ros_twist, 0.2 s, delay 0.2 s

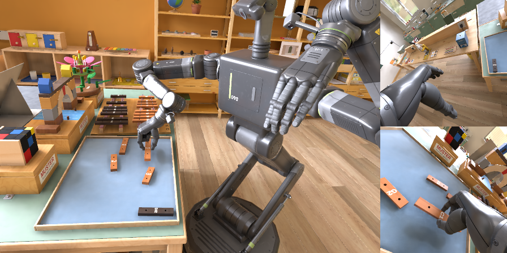R 400 -212 48, -1 0 -100, 84 -55 0, 10, tips 15 29 124, 16 64 126, 7 44 69, -10 40 61, -21 40 56. L 416 342 402, 0 0 -100, -100 0 0, 96, tips 15 12 123, 21 -106 124, 4 -106 125, -13 -107 122, -28 -104 102. Base. Camera 862 548 586, -60 -67 -44, -76 65 7

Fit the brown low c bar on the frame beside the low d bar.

right_twist: {linear: {x: 0.104, y: -0.170, z: 0.088}, angular: {x: 0.01, y: 0.01, z: 0.68}}
right_gripper: {position: 0.000}
right_thumb: {thumb_x: 0.000, thumb_y: 0.000, thumb_z: 0.000}
right_index: {index_x: 0.000, index_y: 0.000, index_z: 0.000}
right_middle: {middle_x: 0.000, middle_y: 0.000, middle_z: 0.000}
right_ring: {ring_x: 0.000, ring_y: 0.000, ring_z: 0.000}
right_little: {little_x: 0.000, little_y: 0.000, little_z: 0.000}
left_twist: {linear: {x: -0.002, y: -0.004, z: 0.002}, angular: {x: 0.00, y: 0.00, z: 0.00}}
left_gripper: {position: 0.096}
left_thumb: {thumb_x: 0.000, thumb_y: 0.000, thumb_z: 0.000}
left_index: {index_x: 0.000, index_y: 0.000, index_z: 0.000}
left_middle: {middle_x: 0.000, middle_y: 0.000, middle_z: 0.000}
left_ring: {ring_x: 0.000, ring_y: 0.000, ring_z: 0.000}
left_little: {little_x: 0.000, little_y: 0.000, little_z: 0.000}
cmd_vel: {linear: {x: 0.000, y: 0.000}, angular: {z: 0.00}}
